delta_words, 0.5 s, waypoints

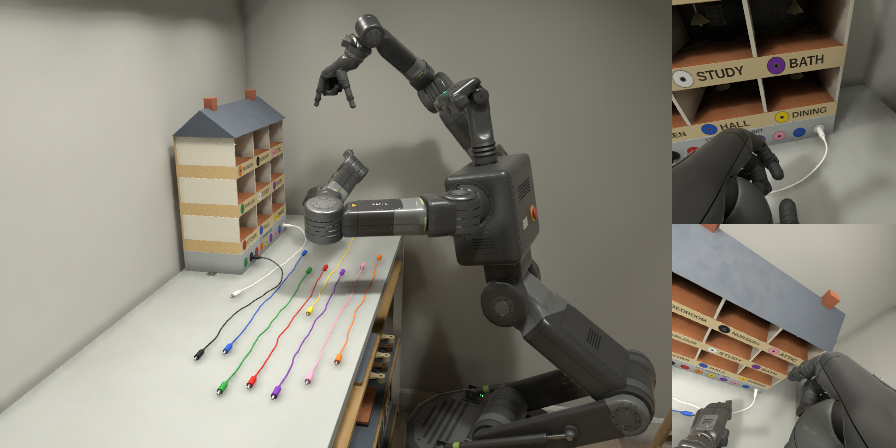R -6 154 1660, 0 100 0, -88 0 48, 72, tips 15 -12 123, 15 106 124, 6 44 74, -10 40 66, -21 39 60. L -49 494 1713, 4 86 52, 100 0 -9, 11, tips 18 -29 106, 17 -66 108, 6 -43 74, -10 -40 66, -21 -39 59. Base. Camera 602, 0 30 95, 100 1 0

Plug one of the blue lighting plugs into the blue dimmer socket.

R right 0t500500500i500500500m500500500r500500500l500500501 L right 0 tipaway 0t500500500i500500500m500500500r500500500l500500500 B520443640
